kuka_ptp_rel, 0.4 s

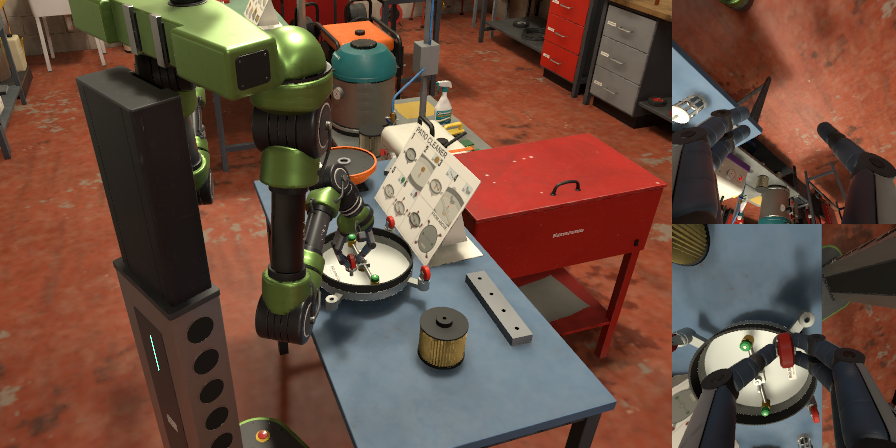R joints -32 -22 140 -31 -97 -129, 310 -132 192, -7 3 -100, -88 47 7, 13, tips 0 -15 145, 12 15 146, -12 15 146. L joints 54 9 123 -32 -100 -131, 300 609 270, 13 8 -99, -42 91 2, 74, tips 0 46 146, 12 -45 147, -12 -45 146. Torso joints 776. Base. Camera -536 -1009 1099, 56 62 -55, 73 -68 -2

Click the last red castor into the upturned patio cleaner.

R: PTP_REL {A1 -8.30, A2 -4.13, A3 -1.36, A4 -1.61, A5 1.04, A6 9.16}
R: GRIP(0.6)
L: GRIP(74.7)
